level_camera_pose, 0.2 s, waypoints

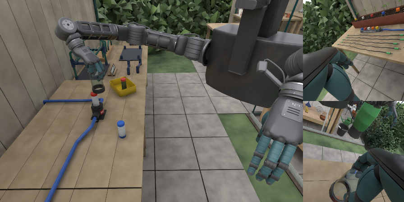R -261 367 731, 1 100 0, 84 -1 -54, 44, tips 15 18 124, 24 78 125, 6 77 125, -10 43 56. L 236 331 263, -13 99 -3, 53 9 84, 96, tips 15 12 123, 21 -106 124, 4 -106 125, -13 -107 122. Camera 614, -1 57 82, 100 1 0
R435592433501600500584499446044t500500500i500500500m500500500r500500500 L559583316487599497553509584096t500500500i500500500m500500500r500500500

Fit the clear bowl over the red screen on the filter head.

R429594437500600501592500460030t504541485i498477495m500479493r500499501 L559583316487599497552509585096
